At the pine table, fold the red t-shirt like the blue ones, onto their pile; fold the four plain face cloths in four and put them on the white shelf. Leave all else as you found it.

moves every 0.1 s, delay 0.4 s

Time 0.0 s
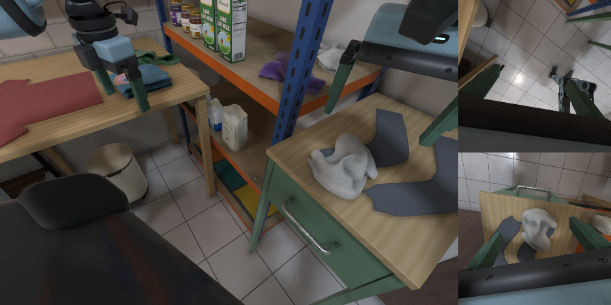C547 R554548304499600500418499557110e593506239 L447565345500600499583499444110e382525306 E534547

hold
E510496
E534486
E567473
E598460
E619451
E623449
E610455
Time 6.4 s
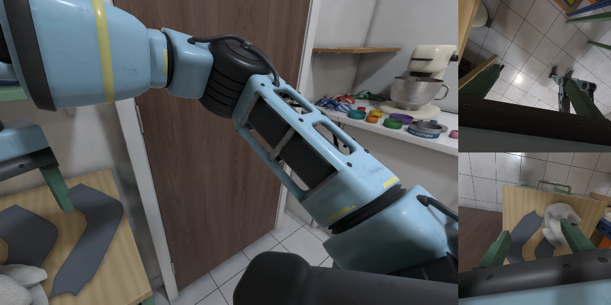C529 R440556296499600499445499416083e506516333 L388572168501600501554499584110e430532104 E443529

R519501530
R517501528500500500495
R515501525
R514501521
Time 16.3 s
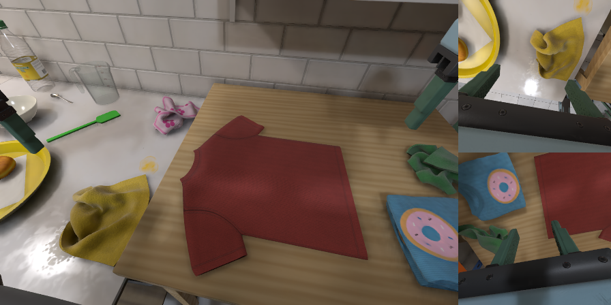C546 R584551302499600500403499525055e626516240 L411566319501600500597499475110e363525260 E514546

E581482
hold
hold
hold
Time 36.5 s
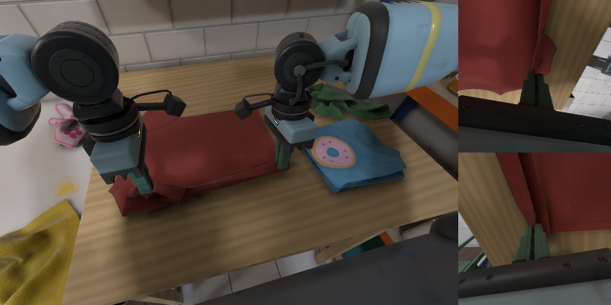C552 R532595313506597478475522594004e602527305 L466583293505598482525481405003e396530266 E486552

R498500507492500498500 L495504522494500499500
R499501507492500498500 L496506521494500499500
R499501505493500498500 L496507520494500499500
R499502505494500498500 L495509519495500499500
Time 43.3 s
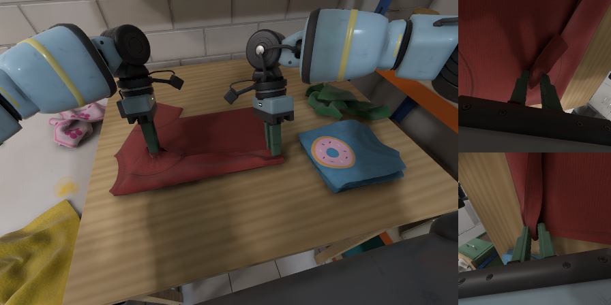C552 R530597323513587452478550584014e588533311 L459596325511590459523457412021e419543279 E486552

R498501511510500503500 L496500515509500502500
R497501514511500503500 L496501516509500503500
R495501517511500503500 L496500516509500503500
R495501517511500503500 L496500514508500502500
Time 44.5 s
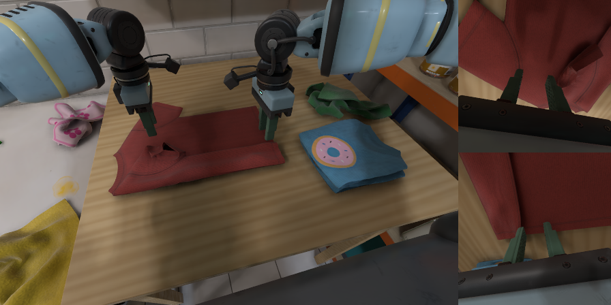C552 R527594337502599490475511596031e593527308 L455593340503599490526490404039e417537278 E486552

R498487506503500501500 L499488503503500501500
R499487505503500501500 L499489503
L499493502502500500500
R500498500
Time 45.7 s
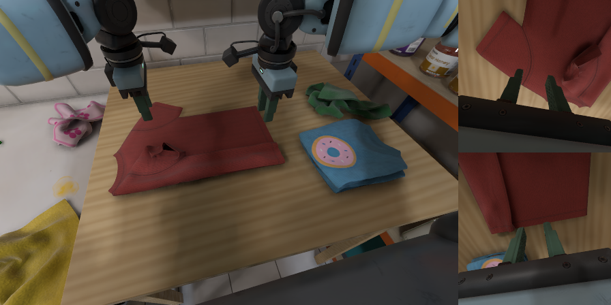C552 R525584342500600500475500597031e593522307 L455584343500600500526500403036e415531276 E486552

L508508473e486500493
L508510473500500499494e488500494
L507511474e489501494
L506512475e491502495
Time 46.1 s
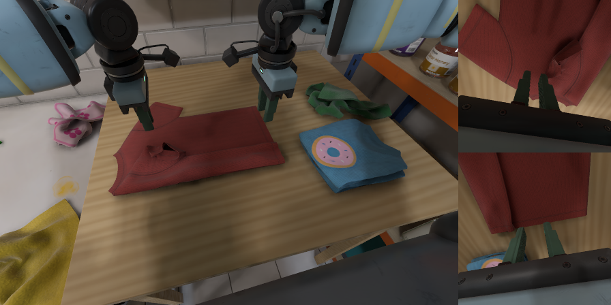C552 R525584342500600500475500597031e593522307 L457585334500600500526500403015e409531273 E486552

L506514478
L505516482
L503517491499501500500
L499516501
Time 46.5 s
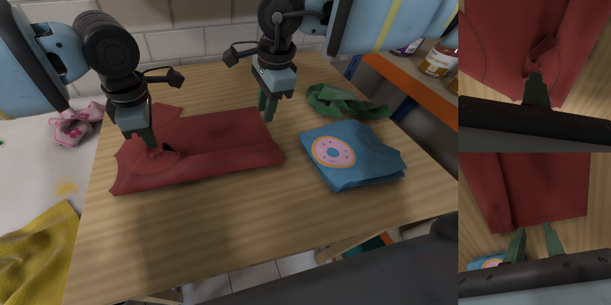C552 R525585343500600500475500597031e593523307 L461590321500600501526501403000e403531270 E486552

L498510507
L498503510
L498500512
L497500513
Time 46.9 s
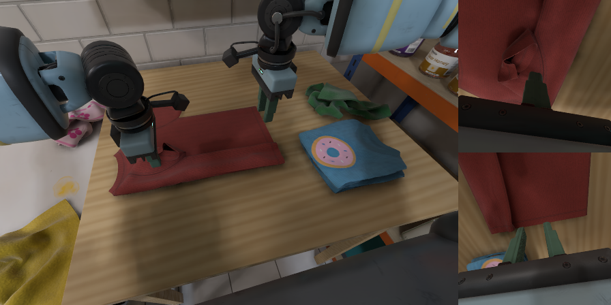C552 R525585343500600500475500597031e593523307 L463595314500600500526500403000e400534269 E486552

L496500513
L496500514
L497500515
L497500516
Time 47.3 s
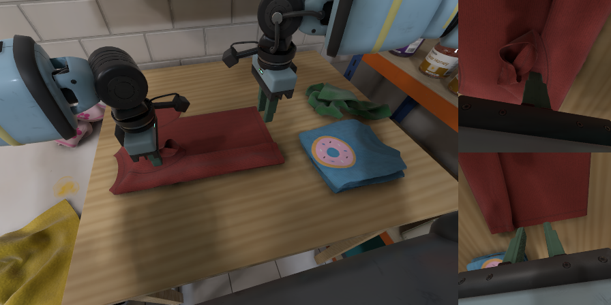C552 R525585343500600500475500597031e593523307 L462599318500600500525500403000e402536270 E486552

L496500517
L496500518e509499505
L496501518e510497505
L495500519e510500505
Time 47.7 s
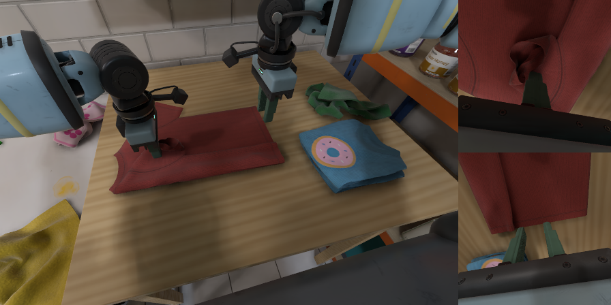C552 R525585343500600500475500597031e593523307 L460599324500600499525499403000e404537272 E486552

L495500520
L496501519
L496501518
L496500516501500501510
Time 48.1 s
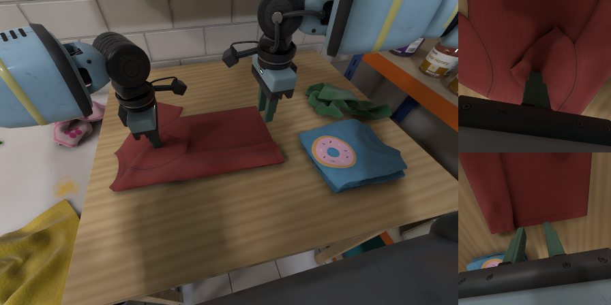C552 R525585342500600500475500597031e593523307 L459599331501600499525499403000e408537274 E486552

L497498515501500501509
L497495514500500500507
L498492512
L498490510500500500505
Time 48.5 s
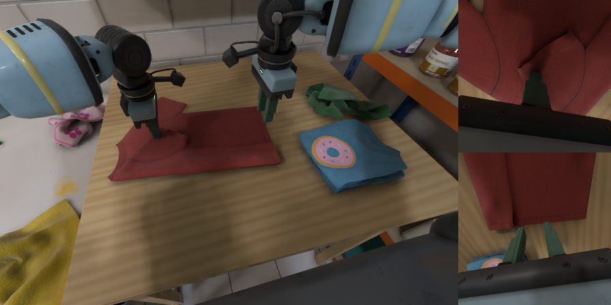C552 R525585342500600500475500597031e593523307 L457599340501600499525499403000e413538276 E486552

L498488509
L497488508501500500504
L498488507
L498488506
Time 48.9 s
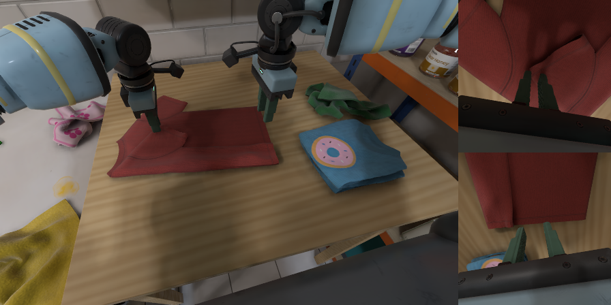C552 R525585342500600500475500597031e593523307 L456597345500600499525499403013e418539278 E486552

L500492504
hold
hold
hold
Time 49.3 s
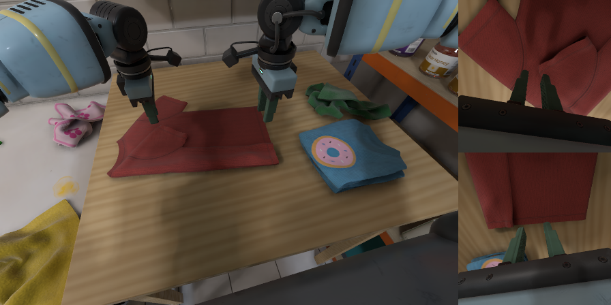C552 R525585343500600500475500597031e593523307 L455592349501600500525500403022e421537279 E486552

E502492
E508469
E516441
E521425
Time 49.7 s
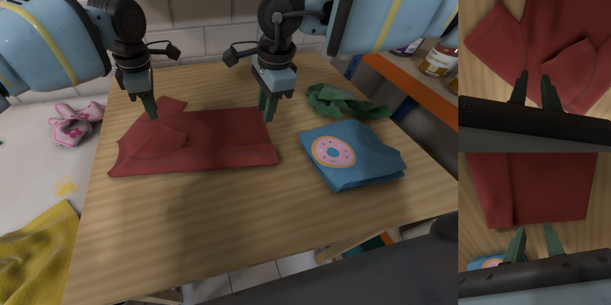C552 R525585342500600500475500597031e593523307 L455590350501600500525500403022e423536280 E486552

E520431
E513455
hold
hold
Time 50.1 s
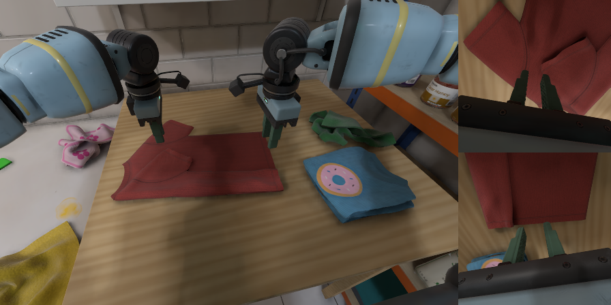C543 R530588340500600500479500598031e596526302 L459593351501600500521500402022e425539281 E488543

hold
hold
hold
hold
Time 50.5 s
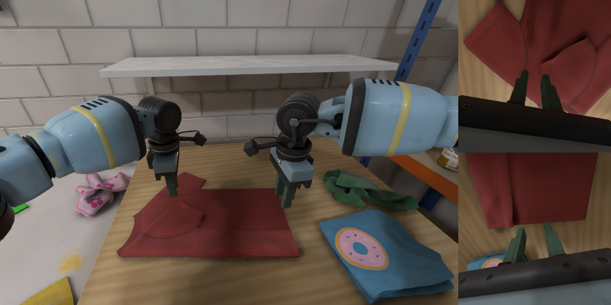C532 R536592337500600500484500599031e600530296 L466597352501600500515500401022e428543285 E491532

hold
L499500498 B501500500
L499500496 B503499500
L499500494 B506498500
L499501492 B508497500
L498501491e488496497 B510496500
L498500489e488496497 B511496500
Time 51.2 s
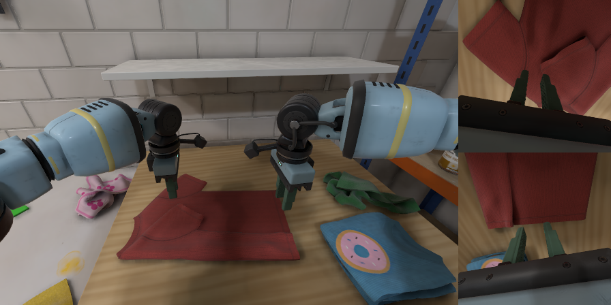C531 R536592337500600500485500599031e601530295 L466598351501600500515500401022e427544285 E491531

L498500486e486495496 B512496500
L497500485e484497495 B513495500
L497501485e485498495 B514495500
L498501485 B515495500
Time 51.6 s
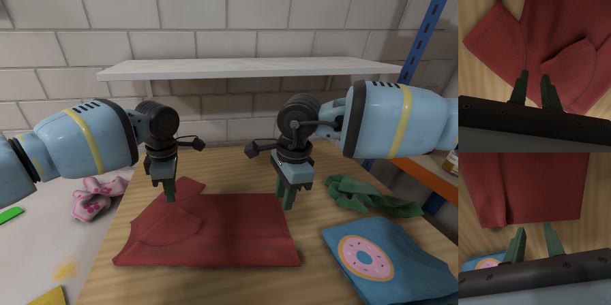C531 R536592337500600500485500599031e600530295 L466597347500600500515500401022e423542283 E491531

L498499485 B515495500
L497501485 B514495500
L497499485 B514495500
L498500486 B513495500
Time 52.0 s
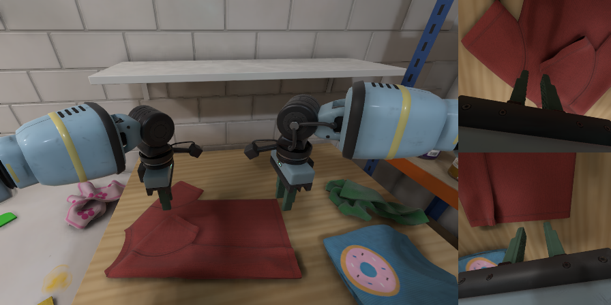C532 R536593337500600500485500599031e600531295 L465598341500600501515500401022e416542281 E491531

L498500488 B511496500
L498500490 B509497500
L498499491 B508497500
L499500493 B506498500
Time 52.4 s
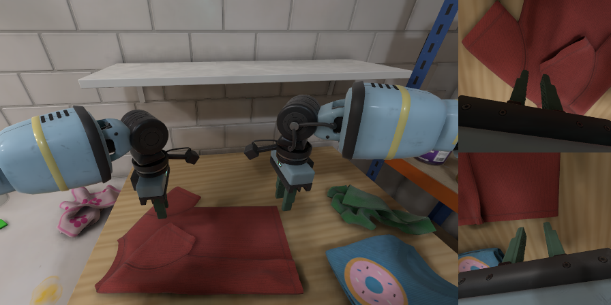C531 R536593337500600500485500599031e601530296 L464598335500600501515500401022e410541279 E491531

L500500496 B504499500
hold
hold
hold
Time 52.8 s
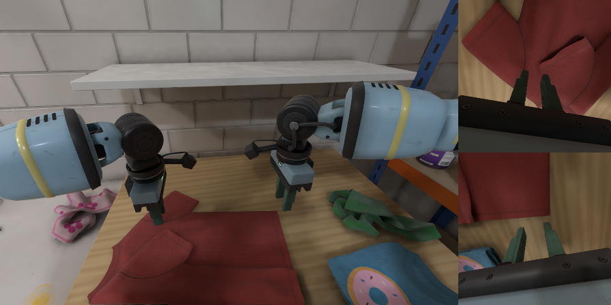C531 R536593338500600500485500599031e601530295 L463598330500600500515500401022e407541277 E491531

hold
hold
E500506
E500526
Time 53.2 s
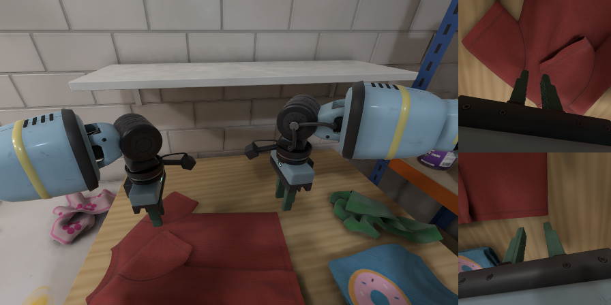C531 R536593338500600500485500599031e601530296 L463598330500600500515500401022e406541277 E491531

E500554
E500573
E500572
E500550
hold
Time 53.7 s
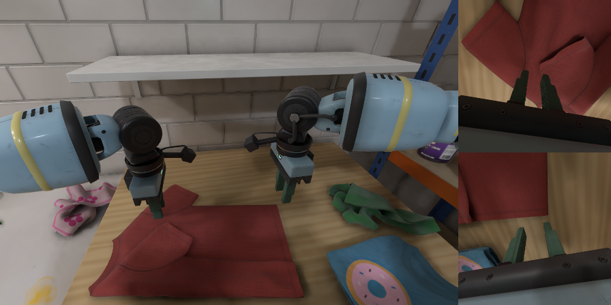C535 R536592338500600500485500599031e600529296 L463597330500600500515500401022e406540277 E491535

hold
hold
hold
hold
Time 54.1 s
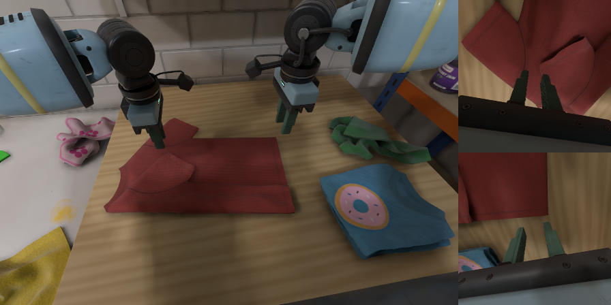C551 R536586340500600500485500599031e600523298 L463591332500600500515500401022e406534279 E491550

hold
R498503500500501500500 L501502505500501500500
R496506501500502500500 L501504511500503500503
R495508502500503500500 L502505515500504500500
R495508501500503500500 L502505516500504500500
R495509501500503500500 L502505516500504500500
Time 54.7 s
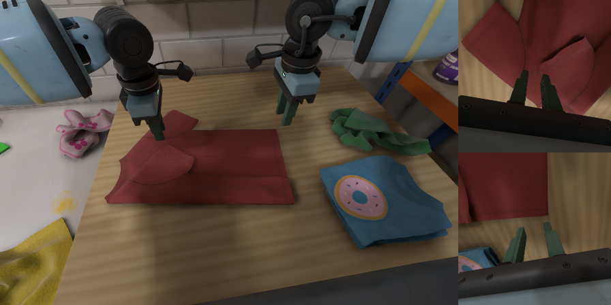C552 R536585340500600500485500599031e600523298 L463591332500600500515500401022e406533280 E491552

R496510501500504500500 L502505517500504500500
R496511501500504500500 L502506520500504501500
R496511501500504500500 L501506521500505501503
R497512501500504500500 L501506521500504500500
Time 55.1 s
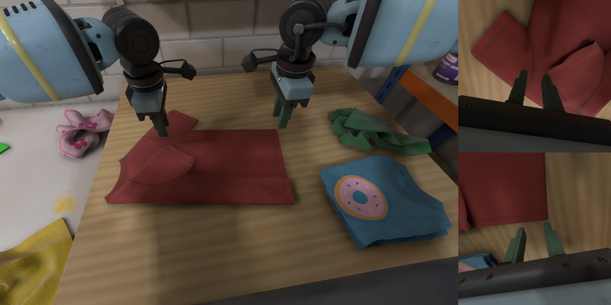C552 R534588340500600500488500599031e599524299 L463592337500600500511500401025e410535282 E491552

R498512501500504500500 L500505521501503500500
R498511500500503500500 L500504522
R499510500500502500500 L500503522
R500510500 L500504517
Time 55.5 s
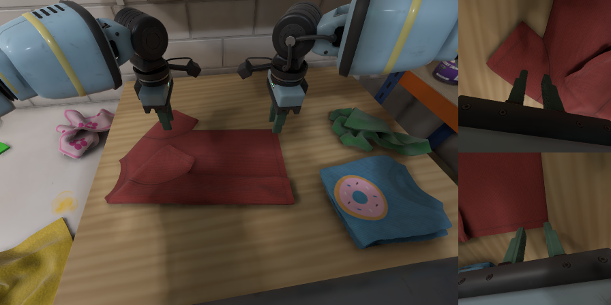C552 R532593341500600500494500600031e597526300 L464595346500600499503499400028e418538285 E491552

R500510500 L499506512
R500509500 L499509508
R500507500 L500511505
R500504500 L501508502
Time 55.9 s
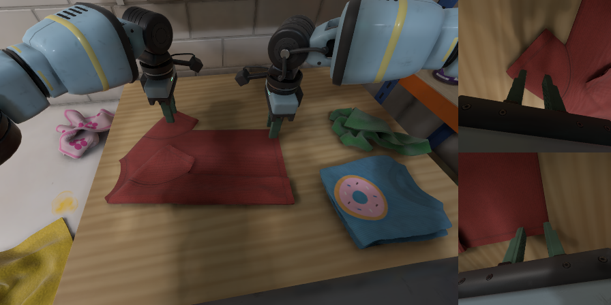C552 R531598341500600500499500600031e596528301 L464597356500600500501500400028e428540288 E491552

L500503500
hold
hold
R500502498500500500490 L500503498499500500492
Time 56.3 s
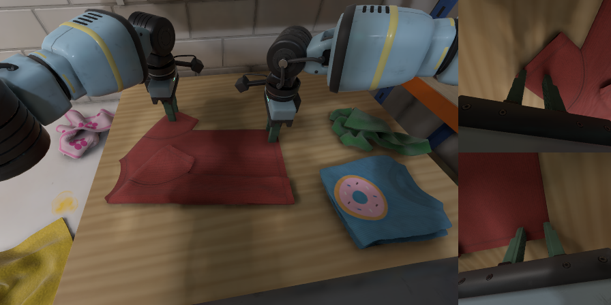C552 R531602341500600500499500600031e596530302 L464601359500600500501500400028e434543289 E491552

R500502496500500500490 L500503496499500500490
R501502495500500500490 L500503495500500500500
R501502496500500500490 L500503496500500500491e492496498
R500502496 L500503496500500500491
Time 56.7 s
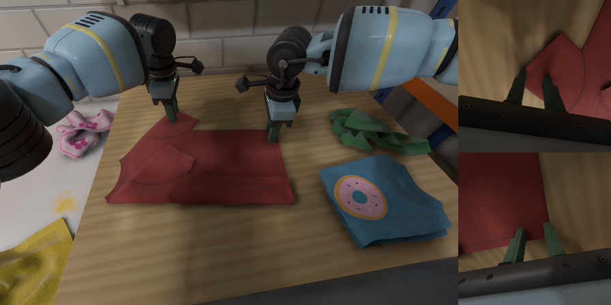C552 R531602341500600500499500600031e596530302 L464601360500600500501500400028e434543289 E491552

R500502497500500500496 L499503497500500500497
R501502497 L499503496499500500500
R501502497 L500503497499500500507
hold
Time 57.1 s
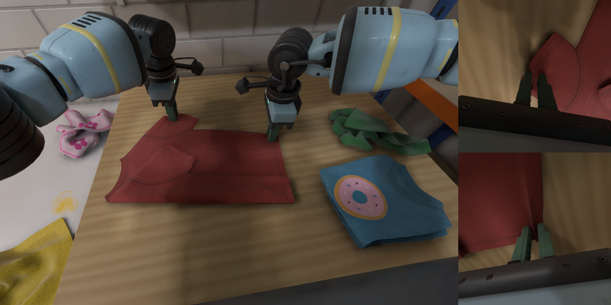C552 R531602339500600500499500600011e597530302 L464601358500600500501500400008e431542288 E491552

hold
L500503499500500500495
hold
hold
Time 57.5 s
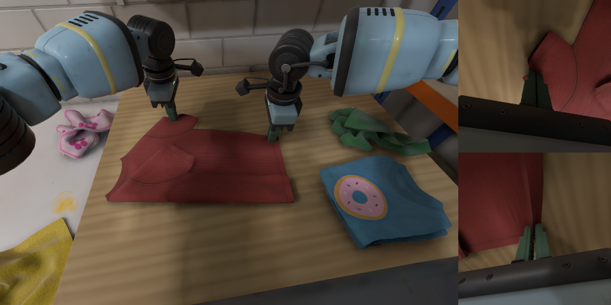C552 R531602338500600500499500600006e597530301 L464601357500600500501500400004e430542288 E491552

hold
hold
hold
hold
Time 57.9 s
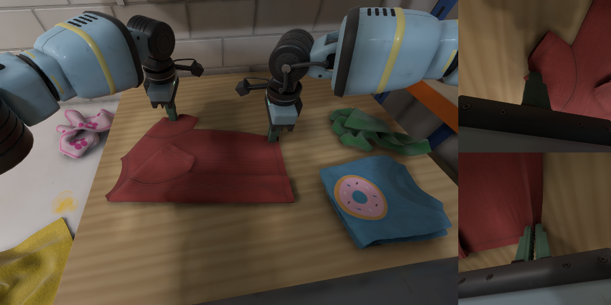C552 R531602338500600500499500600006e597530301 L464601357500600501501501400000e429542288 E491552

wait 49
L499499499
L499494500499500500520
R500502499 L499492502
L499492504500499500534
L498495504
L498498504
hold
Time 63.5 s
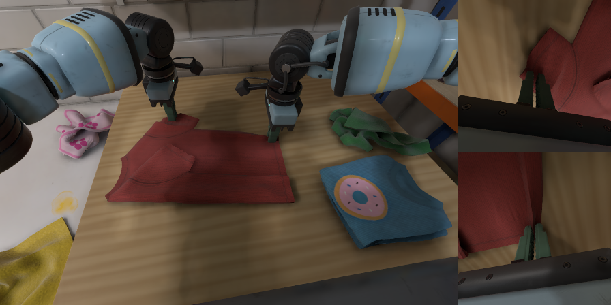C552 R531602338500600500499500600006e597530301 L464599357500600500500500400013e429541288 E491552

hold
hold
L499502496
L499504491
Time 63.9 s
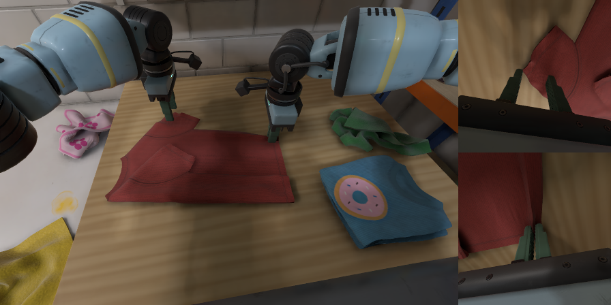C552 R531602338500600500499500600006e597530301 L463597358500600500501500400040e431540288 E491552

L499507493
L500509497
L501508500
L500505500500501500490
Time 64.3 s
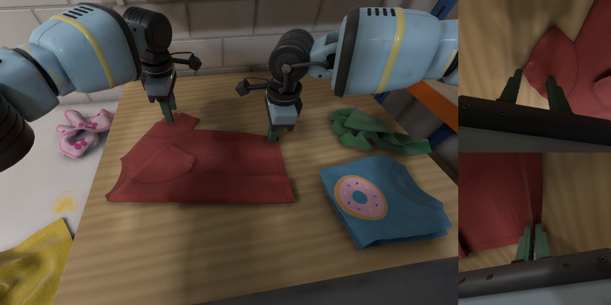C552 R531602338500600500499500600006e597530301 L463598357500600500501500400040e430540288 E491552

L500503498500501500490
L500503495500500500490
L500503495
L500503496500500500490
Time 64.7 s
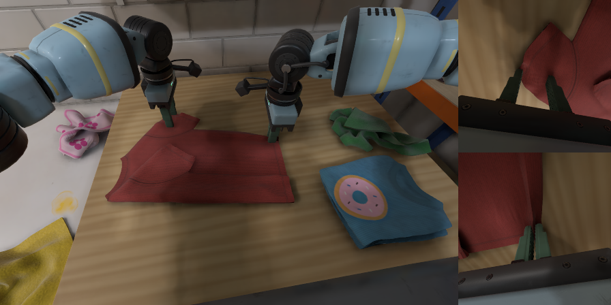C552 R531602338500600500499500600006e597530301 L463601356500600500501500400040e427542288 E491552

L500503496499500500490
L500503496499500500495
L500503496
L500503496500500500495
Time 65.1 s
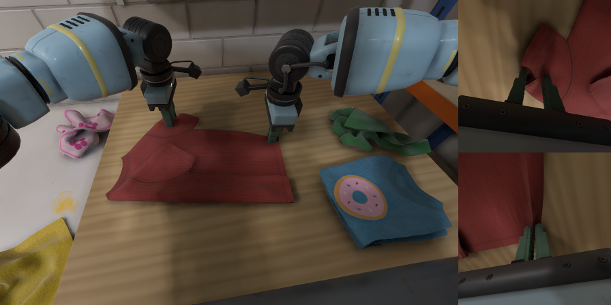C552 R531602338500600500499500600006e597530301 L463601354500600500501500400019e425542287 E491552

L499503496
L499503496500500501504
hold
hold
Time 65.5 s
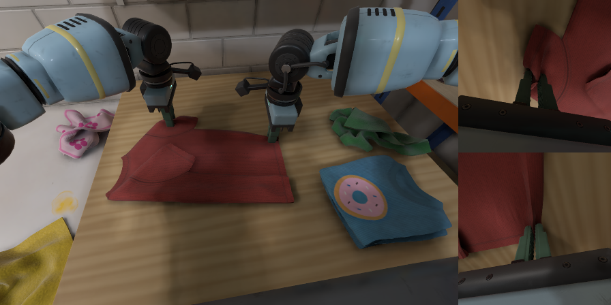C552 R531602338500600500499500600006e597530301 L463601353500600500501500400006e424542287 E491552

L500503500499500500497
hold
hold
hold
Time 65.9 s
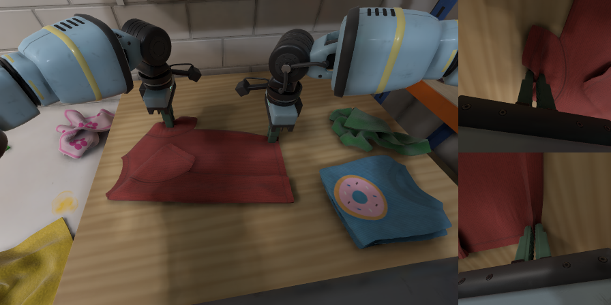C552 R531602338500600500499500600006e597530301 L463601352500600501501501400008e422541286 E491552

hold
hold
L500503499500500500490
hold
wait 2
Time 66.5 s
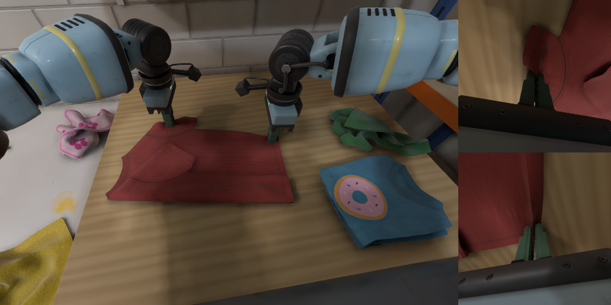C552 R531602338500600500499500600006e597530301 L463601352500600500501500400004e422541286 E491552

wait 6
R500499499 L500496497
R500496498501500500500 L500489495501500500500
R500494498503500500500 L500484493503500500500e487487495
R500494497504500500500 L500485490504500500500
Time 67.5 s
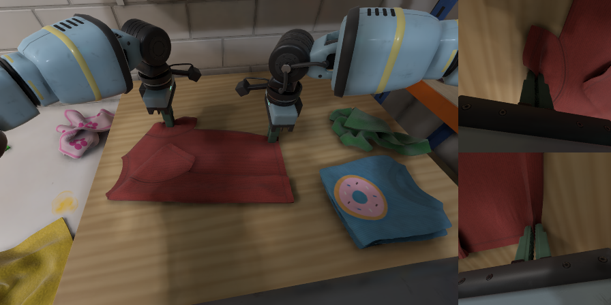C552 R531602338500600500499500600006e597530301 L463601351500600501501501400003e422541286 E491552

R500495496505500500500 L500486488505500500500
R500496496506500500500e505491496 L501488487506500500500
R500495496507500500500 L501488486508500500500
R501495496508500500500 L500489484509500500500
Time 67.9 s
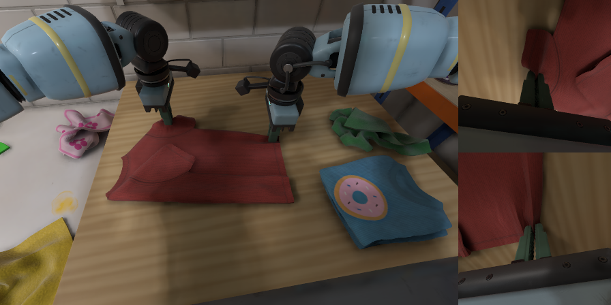C552 R531600337500600503499497600006e598529301 L463596349500600503501503400003e419539285 E491552

R501496495509500500500 L500491482509500499500
R500497495509500500500 L501492481509501499500
R500498495509500500500 L501494481510501500500e481493488
R500498495509500500500 L500495481510500500500e484492489
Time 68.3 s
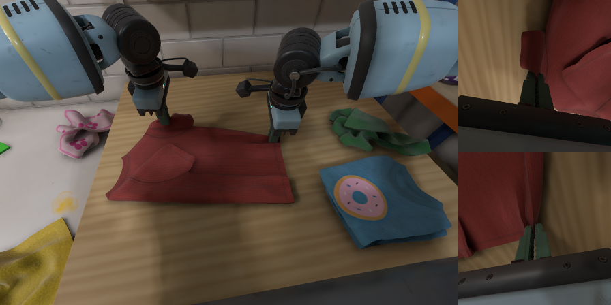C552 R531598336500599511499489599006e600526299 L463591344499599512501512401003e410534282 E491552

R500498494510500500500 L500497480510500500500e483494488
R500498494510500500500 L501498480510500500500
R500500494509500500500 L501500481510500500500
R500500495509500500500 L501502482510500500500
